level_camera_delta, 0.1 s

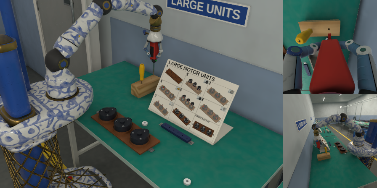R 82 638 1514, 0 100 0, 98 0 19, 38, tips 0 -29 145, 27 14 146, -19 11 145. Base. Camera 871, 0 51 86, 100 -1 0

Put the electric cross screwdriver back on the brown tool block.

R493511505500500500485t501533482i465468471m521489488
